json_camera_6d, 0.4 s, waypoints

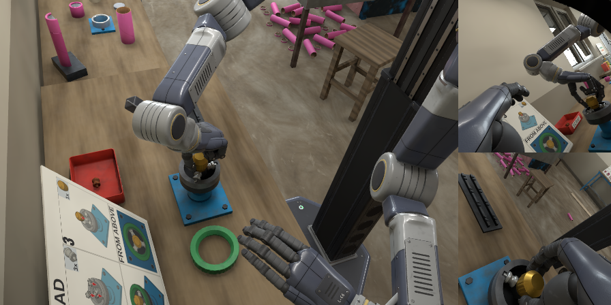R -65 18 813, -6 66 75, 62 -56 55, 30, tips 15 24 125, 24 70 125, 6 69 125, -10 40 66, -21 39 59. L 73 170 597, -57 0 82, 53 76 37, 96, tips 15 26 114, 21 -121 115, 4 -121 116, -13 -121 112, -29 -118 92. Base. Camera 761, 6 -66 -75
{"right": {"position": [-0.065, 0.018, 0.813], "rotation": [-0.780, -0.502, 0.374, 0.623, -0.561, 0.546], "gripper": 0.030, "thumb": [0.015, 0.024, 0.125], "index": [0.024, 0.070, 0.125], "middle": [0.006, 0.069, 0.125], "ring": [-0.010, 0.040, 0.066], "little": [-0.021, 0.039, 0.059]}, "left": {"position": [0.073, 0.170, 0.597], "rotation": [0.627, -0.646, 0.435, 0.532, 0.763, 0.367], "gripper": 0.096, "thumb": [0.015, 0.026, 0.114], "index": [0.021, -0.121, 0.115], "middle": [0.004, -0.121, 0.116], "ring": [-0.013, -0.121, 0.112], "little": [-0.029, -0.118, 0.092]}, "base": [0.000, 0.000, 0.000]}

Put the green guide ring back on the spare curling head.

{"right": {"position": [-0.065, 0.017, 0.813], "rotation": [-0.595, -0.631, 0.498, 0.801, -0.416, 0.430], "gripper": 0.014, "thumb": [0.018, 0.051, 0.115], "index": [0.022, 0.054, 0.121], "middle": [0.005, 0.055, 0.120], "ring": [-0.010, 0.040, 0.061], "little": [-0.020, 0.039, 0.055]}, "left": {"position": [0.072, 0.171, 0.597], "rotation": [0.627, -0.646, 0.434, 0.532, 0.763, 0.367], "gripper": 0.096, "thumb": [0.015, 0.027, 0.114], "index": [0.022, -0.121, 0.115], "middle": [0.004, -0.121, 0.116], "ring": [-0.013, -0.121, 0.112], "little": [-0.029, -0.118, 0.092]}, "base": [0.000, 0.000, 0.000]}
